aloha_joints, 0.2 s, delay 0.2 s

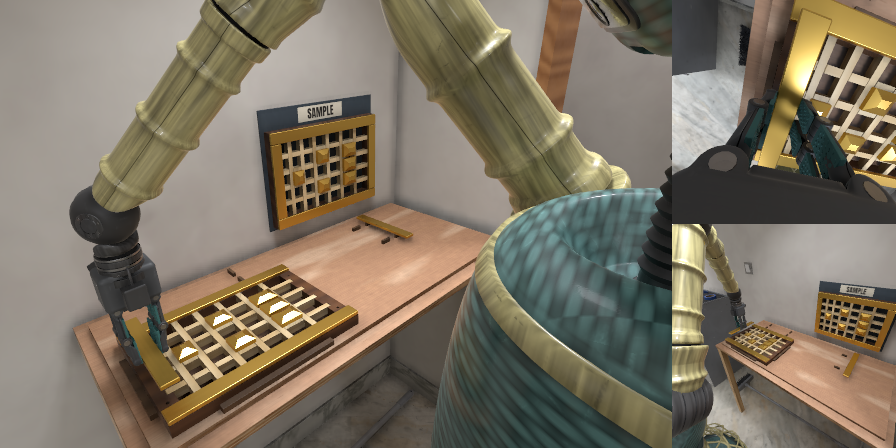R joints 148 -13 26 102 -6 -44 46, 671 102 95, 0 -1 -100, -22 -98 1, 29. Torso joints 511. Camera 96 336 533, 55 -73 -41, -81 -59 -3
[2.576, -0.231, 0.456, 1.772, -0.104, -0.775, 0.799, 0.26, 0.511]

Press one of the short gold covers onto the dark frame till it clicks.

[2.535, -0.229, 0.474, 1.766, -0.144, -0.745, 0.841, 0.00, 0.511]
